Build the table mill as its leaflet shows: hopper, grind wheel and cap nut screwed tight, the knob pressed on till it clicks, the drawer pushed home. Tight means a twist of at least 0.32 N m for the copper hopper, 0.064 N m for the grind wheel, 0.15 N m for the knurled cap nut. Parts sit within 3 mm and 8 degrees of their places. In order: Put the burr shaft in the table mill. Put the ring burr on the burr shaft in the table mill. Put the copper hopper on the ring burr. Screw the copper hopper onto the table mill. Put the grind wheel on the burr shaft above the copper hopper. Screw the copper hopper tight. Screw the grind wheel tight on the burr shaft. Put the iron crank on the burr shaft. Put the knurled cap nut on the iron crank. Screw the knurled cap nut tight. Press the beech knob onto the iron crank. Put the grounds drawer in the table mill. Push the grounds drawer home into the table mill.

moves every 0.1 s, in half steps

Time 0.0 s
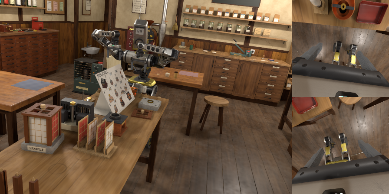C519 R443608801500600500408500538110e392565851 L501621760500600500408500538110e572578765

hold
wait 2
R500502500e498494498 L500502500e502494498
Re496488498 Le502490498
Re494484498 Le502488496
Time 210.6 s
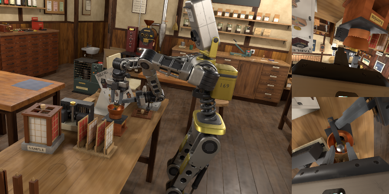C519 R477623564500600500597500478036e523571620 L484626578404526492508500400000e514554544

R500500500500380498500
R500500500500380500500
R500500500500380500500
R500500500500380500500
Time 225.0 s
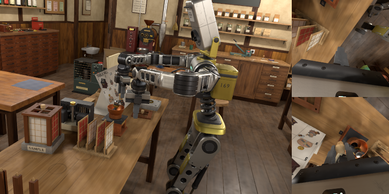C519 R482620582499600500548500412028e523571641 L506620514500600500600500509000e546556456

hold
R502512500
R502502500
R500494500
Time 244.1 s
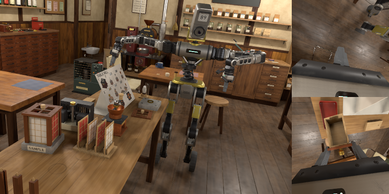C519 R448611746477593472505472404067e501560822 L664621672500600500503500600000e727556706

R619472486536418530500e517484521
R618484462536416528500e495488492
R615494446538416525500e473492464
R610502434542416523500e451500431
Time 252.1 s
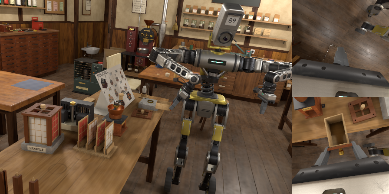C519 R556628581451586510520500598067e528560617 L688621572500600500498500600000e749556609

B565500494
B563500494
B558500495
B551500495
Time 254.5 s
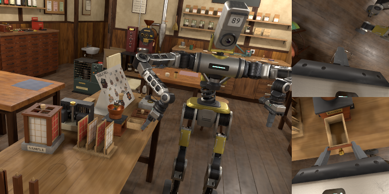C519 R518649553451587511522500598067e505568597 L677621530500600500500500600000e740556566

hold
hold
R492520507500494500500
R485540513500488500500
R479542517500488500500
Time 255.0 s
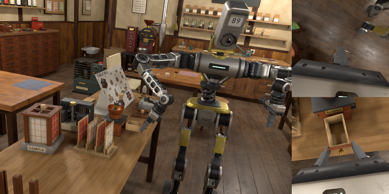C519 R517654555451587509518500598067e505570598 L677621530500600500500500600000e740556565

R479532513500490500500
R483524509
R488516503
R490508503
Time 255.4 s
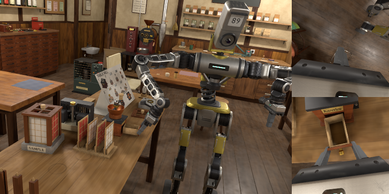C519 R513659557450587507514500599067e504571600 L677621530500600500500500600000e740556565

R490504505
R493504509
R499504510
R496502504500508498500
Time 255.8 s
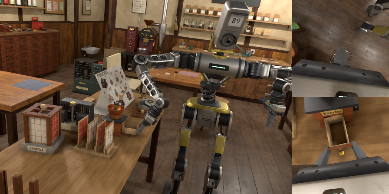C519 R512659558449586507513500599067e503571601 L677621530500600500500500600000e740556565

R492502497500516498500
R487502491500520498500e507498485
R487502489500520498500
R489502493
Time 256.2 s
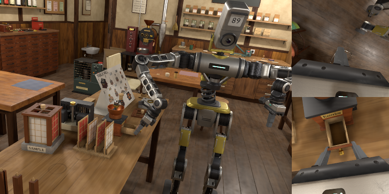C519 R510659556451586512523500597067e504571599 L678621530500600500500500600000e740556565

hold
hold
R500502500
R496502500
R480500505
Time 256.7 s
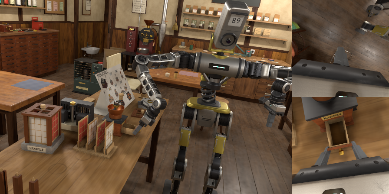C519 R509659555451586514527500596067e504571599 L677621530500600500500500600000e740556565

R461500511
R445500514500502500500
R441500514
R449500514
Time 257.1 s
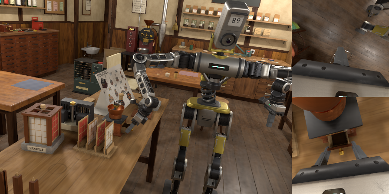C519 R497659558452586514527499596067e502570605 L677621530500600500500500600000e740556565

R461500511
R476500506
hold
hold
hold
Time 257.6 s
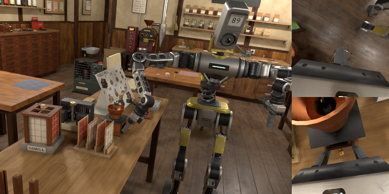C519 R493659560452586514527500596067e501570608 L677621530500600500500500600000e740556565

R500500500500500500510
R500500500500500500509
hold
hold
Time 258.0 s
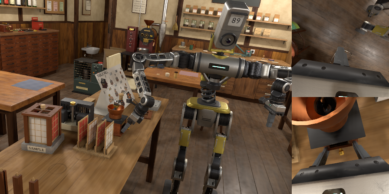C519 R493659560452586514527500596076e501570608 L677621530500600500500500600000e740556565

R512500497
R532500492
R535502490500500500460
R522502495
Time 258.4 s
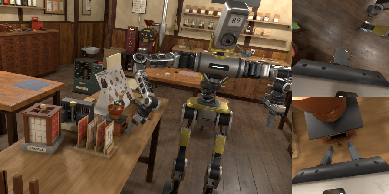C519 R498659558452586514527500596036e502571605 L677621530500600500500500600000e740556565

hold
R500500500
R494500500
R484500503
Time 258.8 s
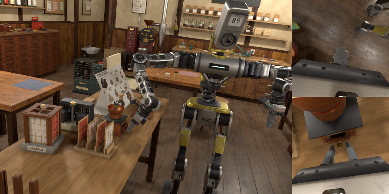C519 R498659558452586514527499596036e502571605 L677621530500600500500500600000e740556565

R476500506
R474500508
R480500505
hold
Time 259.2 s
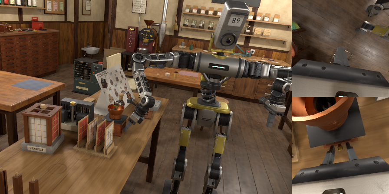C519 R494659559452587514527500596036e501571608 L677621530500600500500500600000e740556565

hold
R496500502
hold
R508496499 L500500500500500500540
R526492494 L500500500500500500540
R551480484500500500540e508490475 L500500500500500500540
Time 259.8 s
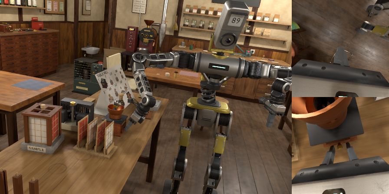C519 R495659559452586514527500596036e501570607 L677621530500600500500500600000e740556565

R571462479500500500540 L500500500500500500540
R573446481500500500540 L500500500500500500540
R561436484500500500540 L500500500500500500540
R543438489500500500534 L500500500500500500540
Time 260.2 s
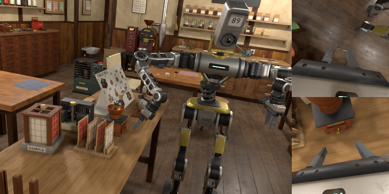C519 R509650555452587514527500596090e503567602 L677621530500600500500500600040e740556565

R528450492 L500500500500500500540
R514468497 L500500500500500500540
L500500500500500500530
hold
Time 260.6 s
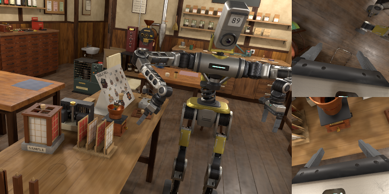C519 R514640554452587514527500596110e503564601 L677621530500600500500500600109e740556565

hold
hold
hold
hold
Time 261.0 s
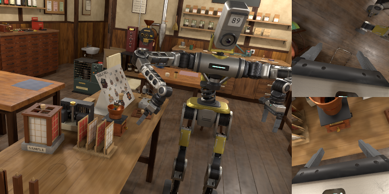C519 R514641554452587514527500596110e503564601 L677621530500600500500500600109e740556565

hold
hold
hold
hold
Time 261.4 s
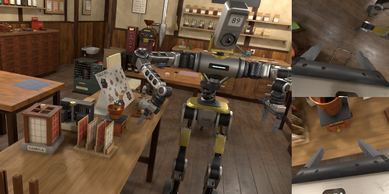C519 R514641554452587514527500596110e503564601 L677621530500600500500500600109e740556565

done
